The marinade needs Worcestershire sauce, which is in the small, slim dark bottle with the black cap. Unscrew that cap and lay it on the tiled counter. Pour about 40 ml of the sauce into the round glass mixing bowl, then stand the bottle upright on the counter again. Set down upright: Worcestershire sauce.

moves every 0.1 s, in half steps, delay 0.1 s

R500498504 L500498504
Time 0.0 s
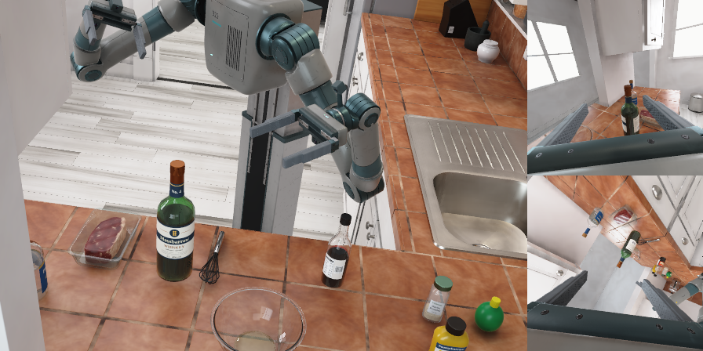C533 R418653626531530410584535541128e373707721 L518666536416516448447498585128e595729608

R502500502502500498500 L510502504
R506500498506502492500 L526506503500502498500
R512502494512502484500 L552516505502502496500
R518502488515504478500 L578524504504504492497
R522504483521504471500 L600534504504506490500
R524506481525506467500 L616540503506506490500
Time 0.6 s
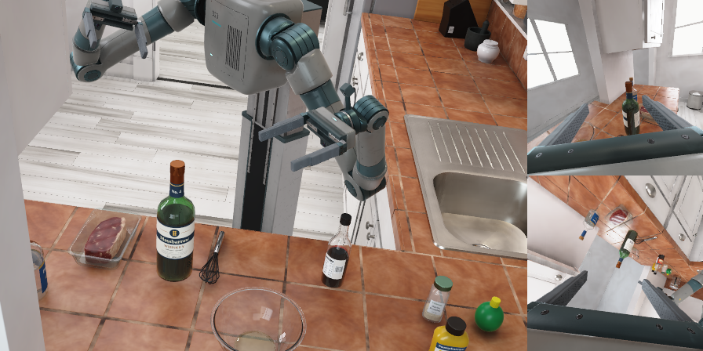C533 R420654625533532411587526541128e373706718 L525669537416518449448499585125e598729612

R526506479527506463500 L626544503506506490500
R526506479529508463500 L628544505506506488500
R524504479529510465500 L628544505506508488500
R524504479529510465500 L628544507506508488497
R524504479531510465500 L630544505506506488500
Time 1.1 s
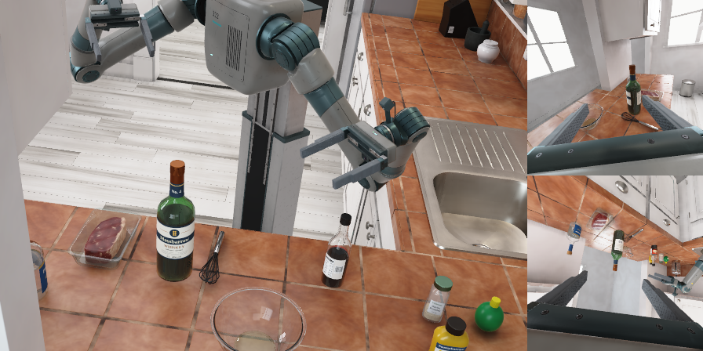C533 R425655620538540416592495539128e373702708 L551678536415527454452499588125e606725621

R524504479531510465500 L630544505506506486500
R522502479531512467500 L628548503506506486500
R522500481531512469500 L624552503506506486500e549454523
R522500481531514469500 L606570499504506488500e543458529
R522500481531514469500 L580592494504504490500
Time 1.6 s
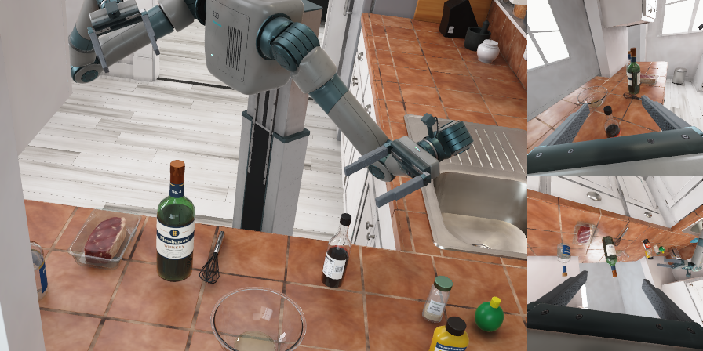C533 R430656615542548423589464527128e374698698 L578688536416536460457500590122e614718626

R522500481531514469500e515482452 L542612491504504492500
R520500480531514471500 L504620486502500494497
R516500482529514473500 L480614484502500496500
R514498484527512477500 L470600487
R512498490522510481500 L474578493
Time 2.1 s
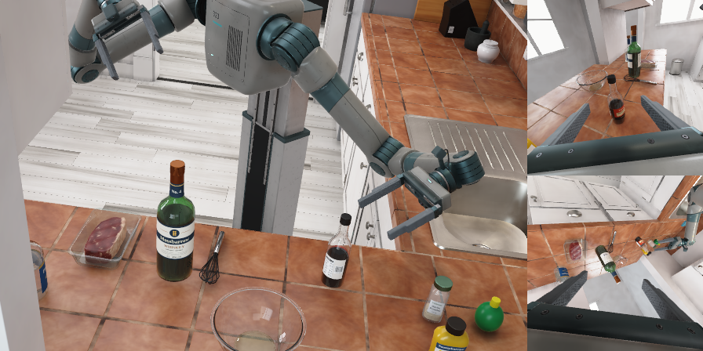C533 R434656610546555430580441507128e376693689 L586711534416540463459500591119e614720630

R512496496516508488500 L480558494
R508498498510506492500 L488536498
L494518500
hold
hold
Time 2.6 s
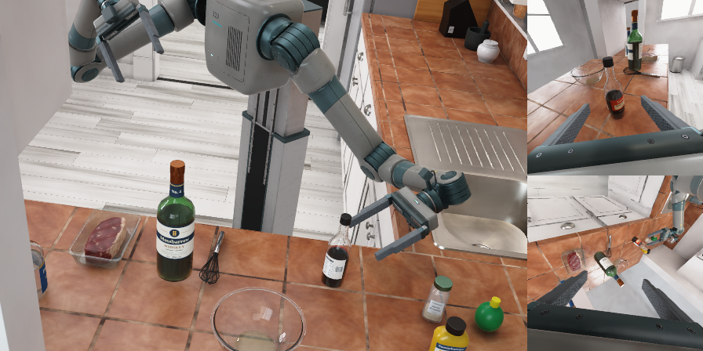C533 R436657608548558435574433495128e377691685 L582723532416541463459500591119e610724632

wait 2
R500498504
R500496506 L500496504
R500496508
hold
L502496504
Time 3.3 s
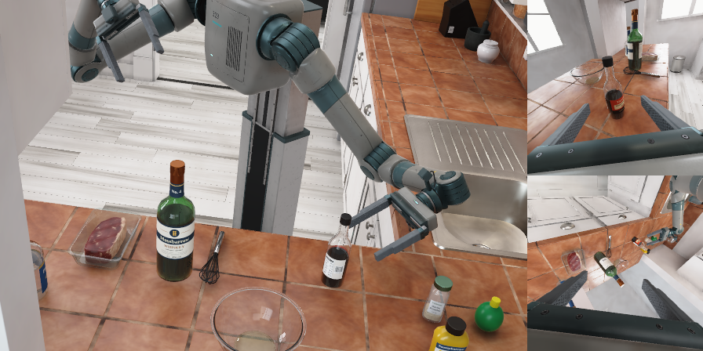C533 R436656608548558434574433495128e377691685 L582723532417541463459500591119e610724632

hold
hold
hold
R500498504504506494500 L486504496
R500498504510512488500 L472510489
R500498504517520478500e486488512 L449520477
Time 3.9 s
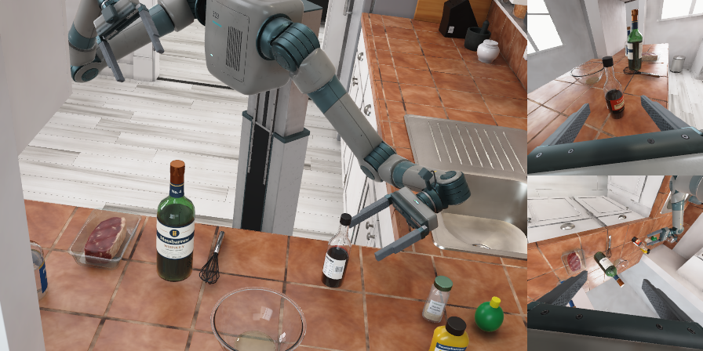C533 R436656608548558434574433494128e377691685 L582723532417541463459500591119e610724632

R500498502523526469500e482484516 L437526469498500500486
R498498502525530465500 L431530468e459530477
R500498504527532463500 L433530470498500500479
R502498504527532463500 L443526473
R502498504525532465500 L453520477500500500488
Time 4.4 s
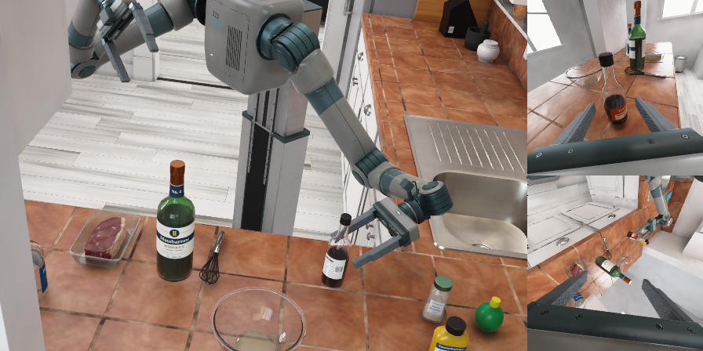C533 R435656608548558435555422471128e375689687 L569729526417541463460500591092e603729628

R502498504521528469500 L464516483
R500498504517522478500 L470512489
R500498504512512486500 L480506494
hold
hold
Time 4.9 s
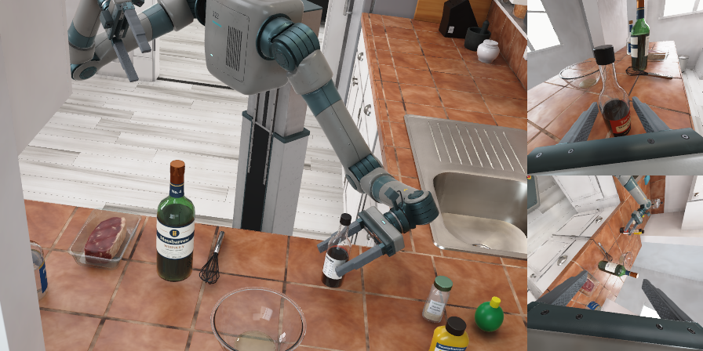C533 R436656608548558434531419451128e376690686 L561733522417541463460500591080e599732625

L500496502500498500460
L502496502500498500460
L500498502500500500460
L500498502498500500490
L500498502500500500490
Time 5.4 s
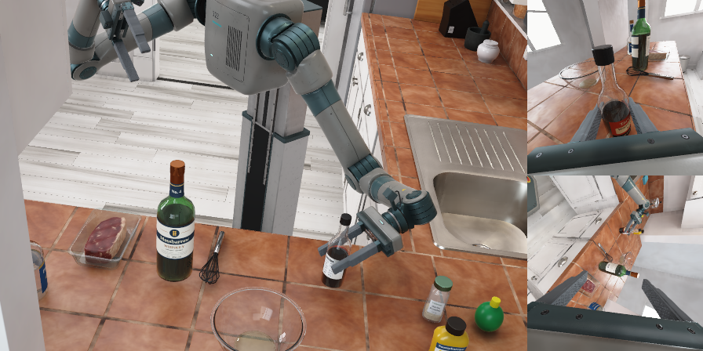C533 R436656608548558435530419450128e376689686 L561733522417541462459500591056e599732626

L500498502500500500490
hold
hold
hold
hold
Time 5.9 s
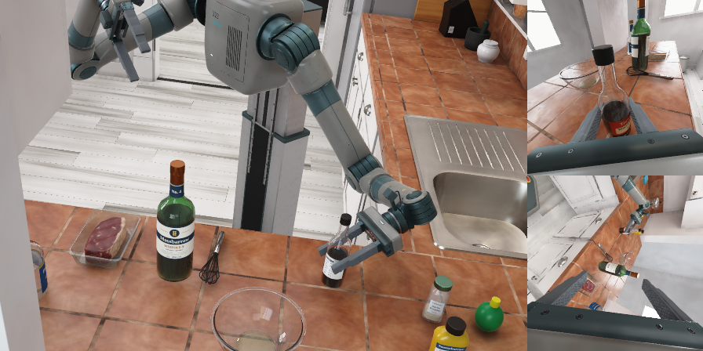C533 R436656608548558435530419450128e376689686 L561733522417541463459500591056e599732626

R504500500504502498494 L494484508
R510502496508504494490 L484470514
R518504490516506490500 L469448523
R522506483524508485494 L455436533500504498500e500500502
R526506479530510483500e505470470 L435432550500510494500
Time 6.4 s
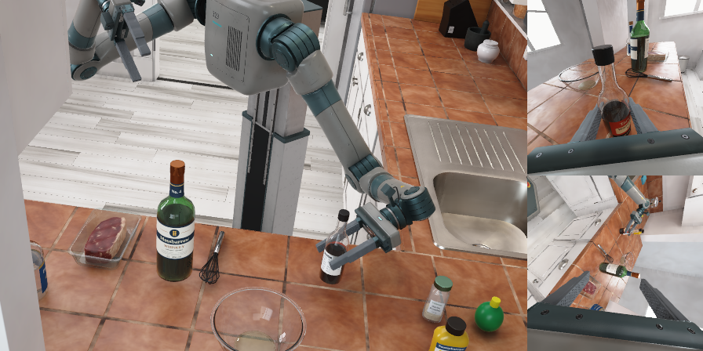C533 R437657607549560436527420446118e376689684 L559730523417541463459500591056e599732626

R529506475534510483495e499454470 L419438562502518488500
R527502473536512483500e499450468 L406454574506526482500
R527500473536514483494 L398468580507532476500
R527498473538514483500 L396478584507536474500
R527496473538514483495 L396482584507538474500
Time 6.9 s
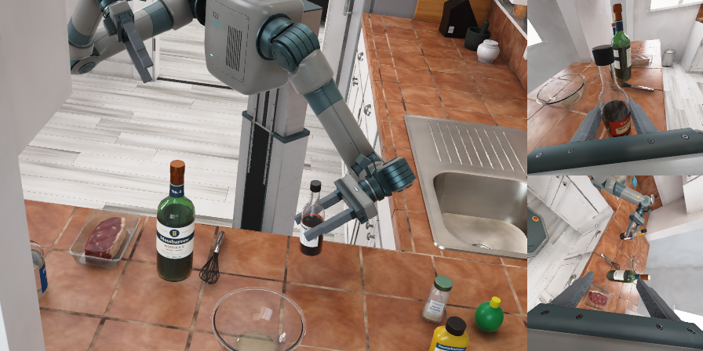C533 R443658601553567448512433427101e377681677 L542719535418550474471501596056e602729625

R523494473538514485500e513450462 L396484584507538474500
R523494475536516487495e503440472 L396484584507538474500
R523494475538518487500e507440470 L398482584507538474500
R523496475538518489495 L398480584507536474500
R527500473538518489500 L400480584507536472500
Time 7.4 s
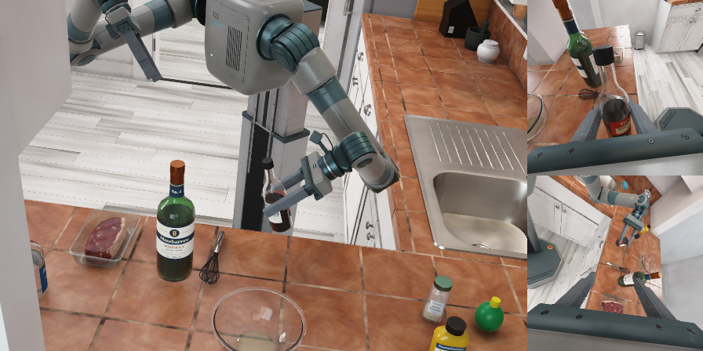C533 R448658594556574462497456410091e380670670 L520716552426567498497500600056e606721612

R531504471538516491495e527454459 L400480582507536472500
R537514471538518491500 L404482580507536474500
R541520471538518493494 L408480578507534476500
R547530473536518493500e539476459 L420482570507532478500e453406367
R553536473534516495495e533470465 L431482560506526480500
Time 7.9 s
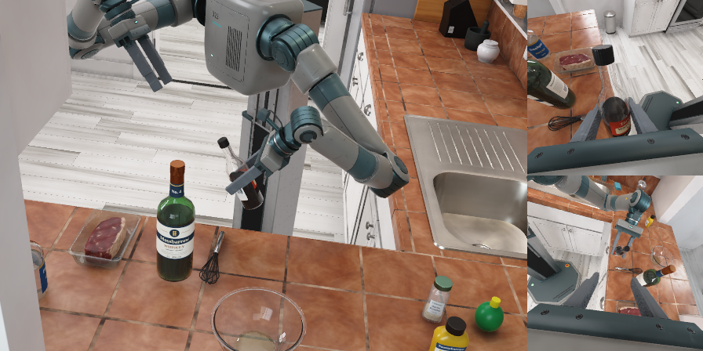C533 R454660588557578477482484403075e385661661 L499713569443580519522492597056e603706584

R553538475530516497500e531474469 L449486545504520484500
R548538479526514499495 L463488535502514490500
R540530485520512500500 L478490521502508494500
R530524491514508500500
R518512496508504500500 L498494504
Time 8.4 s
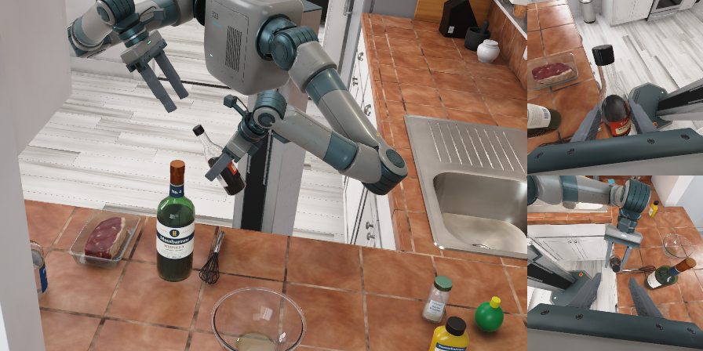C533 R465668582558581488472506404065e392657654 L488711579456585529535487593056e594691565

hold
hold
hold
R508510504500500498494
R518522502500500498488
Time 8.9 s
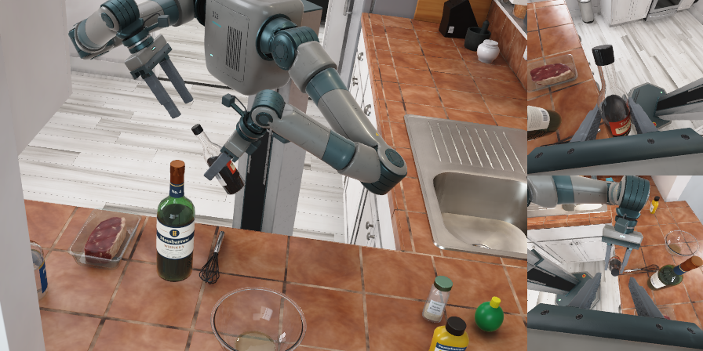C533 R467670580557581490470510405065e394657653 L488711579456585529535486593056e593690565

R530538499
R536546497500500500495
R538548497
R534544499498500500494
R526536499
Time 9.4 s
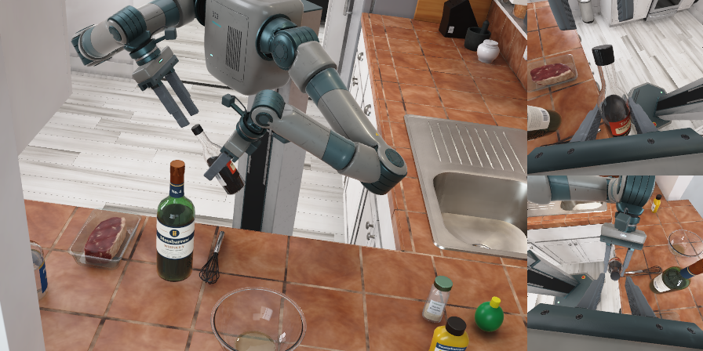C533 R472677579558581491471510405048e397662652 L488711579456585529535486593056e593690565

R520526502
R512514504
R508506504
hold
R502498504500500500460
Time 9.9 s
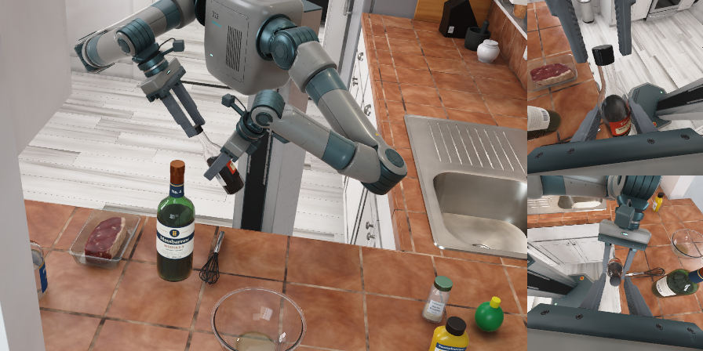C533 R476683579558581490470510405042e398666651 L488711579456585529535486593056e593690565

R500498504500500500460
R500498504500500500460
R500498504500500500490
R500498504498498500490
R500498504486482502490
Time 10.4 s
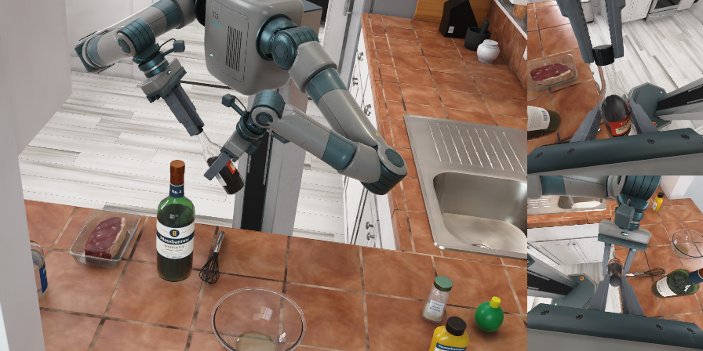C533 R477683579558581490470510405024e398666651 L488711579456585529535486593056e593690565

R500498504472462505500
R500498504450430507500
R500496504432406510500e510510496 L500496504504504500500
R500496504422390512500 L500496504504506500500
R500496504418386512500
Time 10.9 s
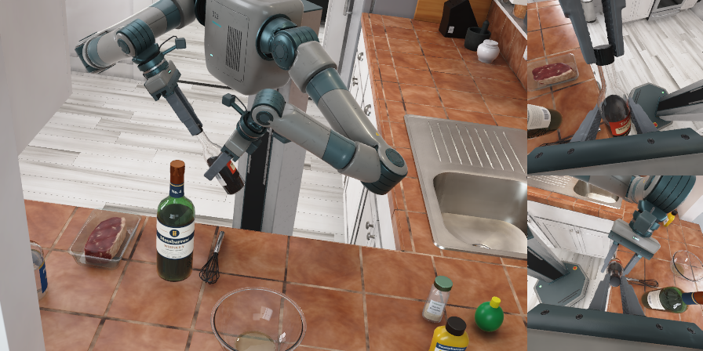C533 R477683579558581490502487401024e399667651 L487711579456585528534487593056e593690565

R500498504418386512500
R500498506418386512500 L502496504
R500496506418386512500e510510496
R500496506418386512500
R500498504418386512500
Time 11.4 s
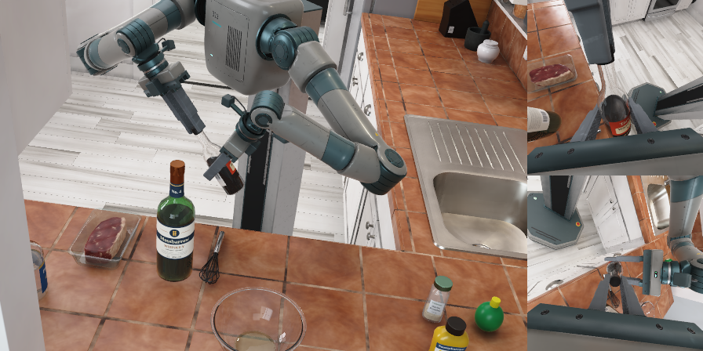C533 R476683579558581491571444456024e400668651 L487711579456585530536486592056e593690565

R500498504418386512500
R498498504418386512500e494484500
R498498504418386512500
R498496506418386512500
R500498506418386512500
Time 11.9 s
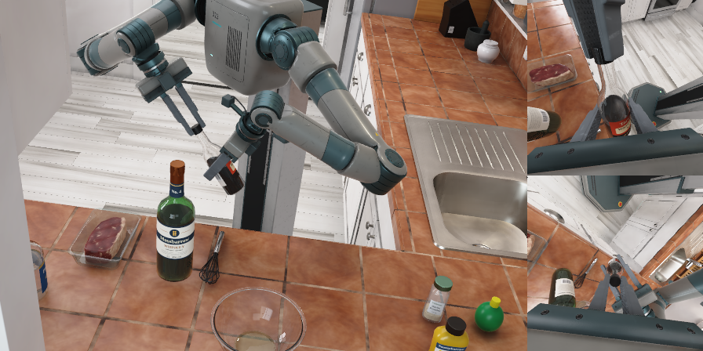C533 R476683579558581491571455554024e400667651 L487711579457585530536486592056e593690564

R500496504418386512500
R500496504420386512500
R500498504420386514500
R498498504418386512500
R498498504418386512500
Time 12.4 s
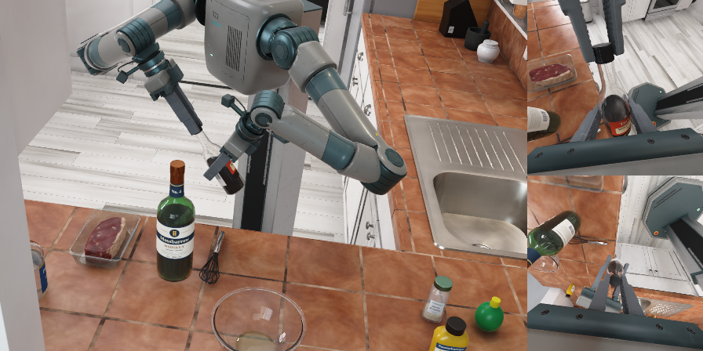C533 R476683579558581491504509600024e400668650 L488711579457585530536486592056e593690564

R498498504418386512500
R500496504418386512500
R500496504418386512500e508510498
R500496504418386512500
R500496504420390512500
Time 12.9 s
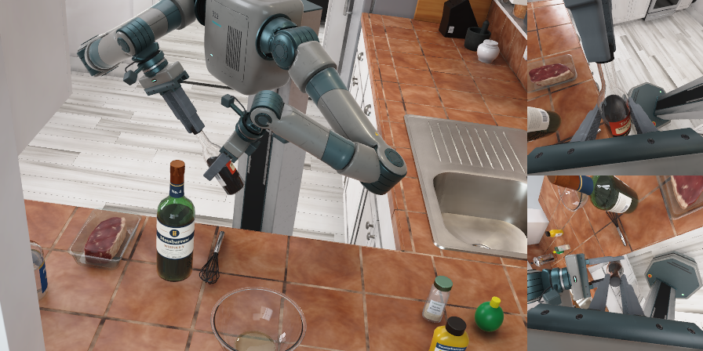C533 R476682579558581490432554550024e400669650 L487711579457585530536485592056e593690564

R500496504432406512500
R500496504446426509500
R496492504466454505500 L500494504498498500500
R492488506e492488502
Re490484502
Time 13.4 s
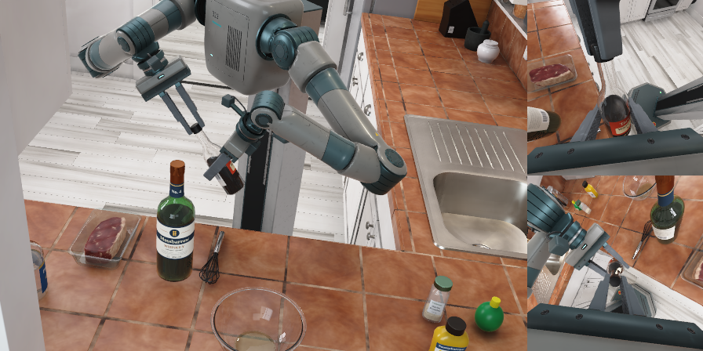C533 R476682579558581490420554474024e401669650 L487711579456585530536486592056e593690565

hold
hold
L502496502
hold
hold
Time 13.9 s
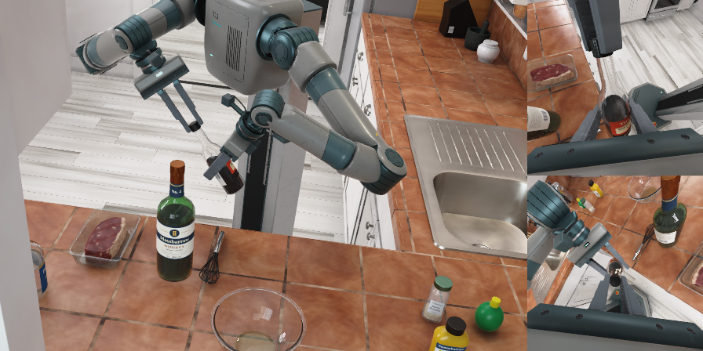C533 R475681579558581490421553470024e399667651 L487711579456585529535486593056e593690565

R490484506
R478470505500500502500
R468460493496498510500
R463466477490496518500
R473486455485496528500e508422484
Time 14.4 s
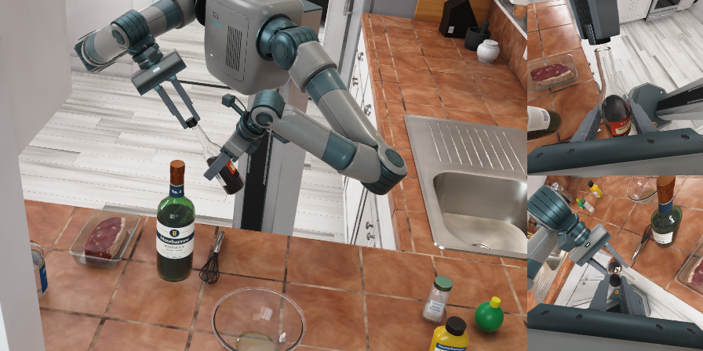C533 R472678579557582490420552470024e398664651 L487711579456585529535486593056e593690565

R481514440481494534500e518428480 L502496502
R488550434479494537500e524458481 L504496494502496502500
R491582438481494532500e528498483 L508496482506490504500
R493610450483496526500 L513494464510480506500
R495624462487498522500 L519494450514474508500
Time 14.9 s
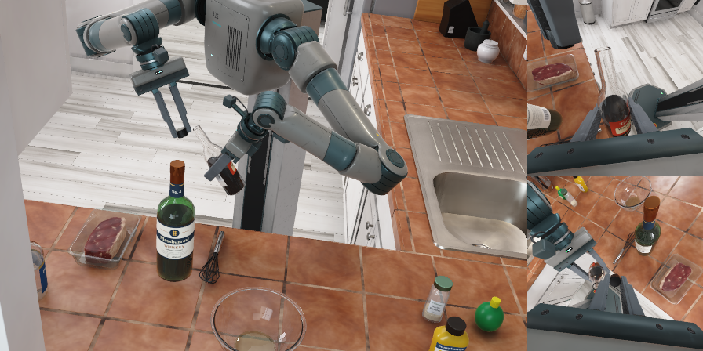C533 R468682567538591482413529461024e401653647 L488711577454584530533485593056e594691566

R495632470488498518500 L522494435516468510500
R497632472488498518500 L526494427518464512500
R497632472488498516500 L528494423520462512500
R497630472488498516500 L528494421520460512500
R497630472490498516500e532564497 L528492421522460511500
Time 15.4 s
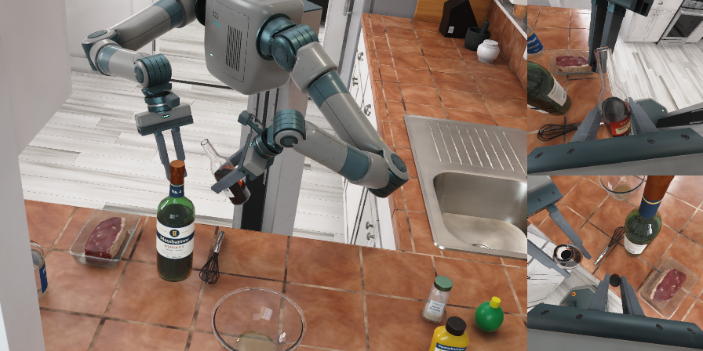C533 R467710559525594475410513458024e405664646 L492710564442576528514475596056e599700576

R497626474490498516500 L526494419520460512500
R498618480492498514500 L526492419520460512500
R498604486494498510500 L528492419520460512500
R500586494 L528492419520460512500
R500570500 L528492419520460512500
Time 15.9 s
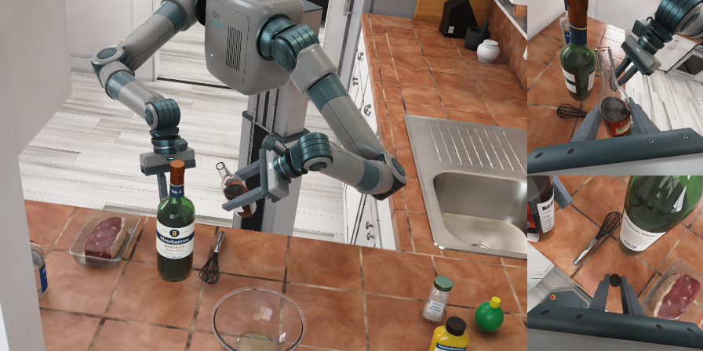C533 R466736553516594470410501456024e411676646 L498710546428567521489460591056e600706582

R500554502 L528494419520462512500
R500542504498500500500 L528494417520460514500
R500524504 L530492417520460514500
L530494417522460513500
L528496421526464511500
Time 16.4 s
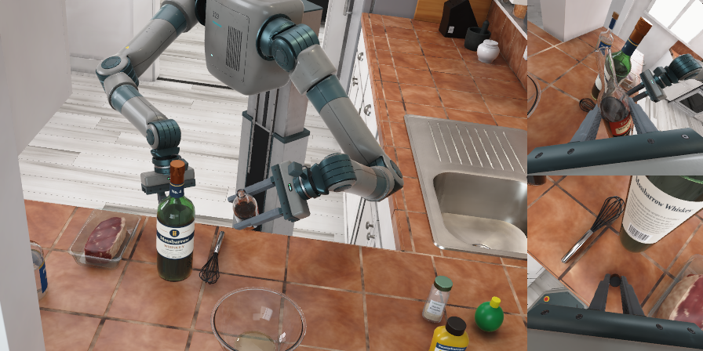C533 R466749553515594470411500455024e413682647 L503709528418557509469444577056e600710586

R500498504500500500522 L524504427530470509500
L519512442534478507500
R498496504 L513520454540486507500
R496482508 L507524466544494505500
R494462514e490492502 L505526472544498505500
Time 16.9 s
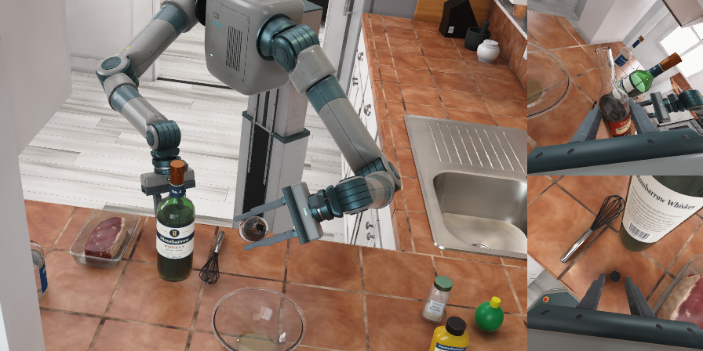C533 R466749553515594469411500455046e413682647 L508711513413550504460426555056e598709583

R491436526 L503522476544498505500
R489418542500500500520 L503522478542498505500
R490408566 L504516482538498503500
R492408588500500500523 L504512484532500503500
R494412604 L504508490526500501500
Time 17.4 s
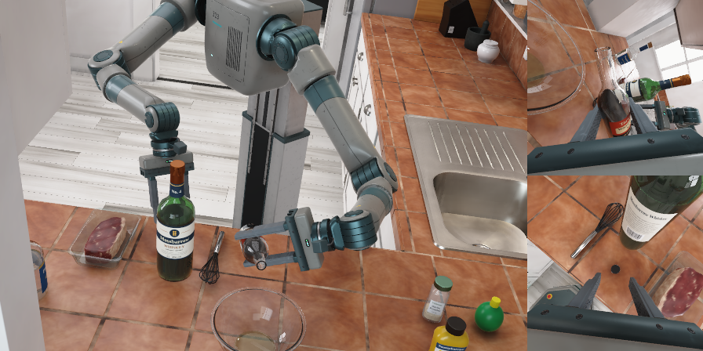C533 R464737558515594469410500455066e405678650 L508717507412543518463411528056e593705575

R497422610502500500520 L502504492518500502500
R498432604e451480531 L502500498
R500444592502500500521
R500456572 L502496504502500500500
R501468554
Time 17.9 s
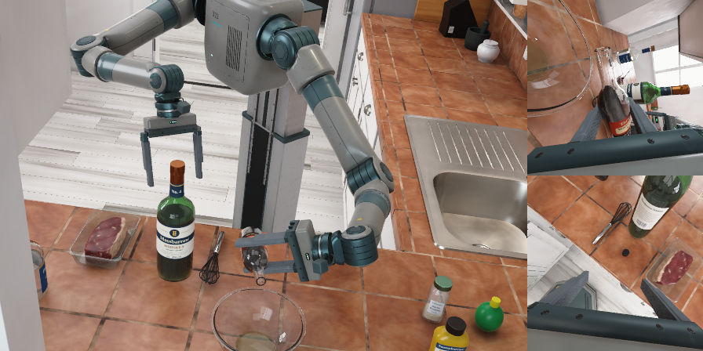C533 R464721579515594469410499456128e392672657 L509719505411539524464408516056e590703571

R501480532
hold
R500496508
hold
hold
